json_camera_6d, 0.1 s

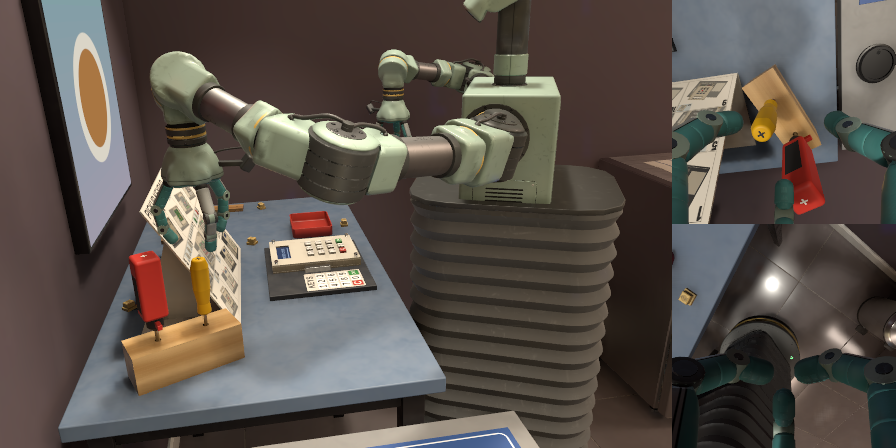R 166 -211 1669, 3 94 35, 97 -11 20, 20, tips 0 -18 133, 16 9 133, -15 9 133. L -219 16 929, 5 93 36, 51 29 -81, 75, tips 0 45 147, 40 -23 147, -40 -23 147. Base. Camera 1446, -4 -94 -35
{"right": {"position": [0.166, -0.211, 1.669], "rotation": [-0.226, -0.335, 0.915, 0.973, -0.111, 0.200], "gripper": 0.020, "thumb": [0.000, -0.018, 0.133], "index": [0.016, 0.009, 0.133], "middle": [-0.015, 0.009, 0.133]}, "left": {"position": [-0.219, 0.016, 0.929], "rotation": [0.858, -0.224, 0.463, 0.512, 0.290, -0.809], "gripper": 0.075, "thumb": [0.000, 0.045, 0.147], "index": [0.040, -0.023, 0.147], "middle": [-0.040, -0.023, 0.147]}, "base": [0.000, 0.000, 0.000]}

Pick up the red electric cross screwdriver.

{"right": {"position": [0.166, -0.211, 1.670], "rotation": [-0.226, -0.335, 0.915, 0.973, -0.111, 0.200], "gripper": 0.019, "thumb": [0.000, -0.018, 0.133], "index": [0.015, 0.008, 0.133], "middle": [-0.015, 0.008, 0.133]}, "left": {"position": [-0.278, 0.003, 0.908], "rotation": [0.611, -0.298, 0.733, 0.791, 0.186, -0.583], "gripper": 0.076, "thumb": [0.000, 0.045, 0.147], "index": [0.040, -0.023, 0.147], "middle": [-0.040, -0.023, 0.147]}, "base": [0.000, 0.000, 0.000]}
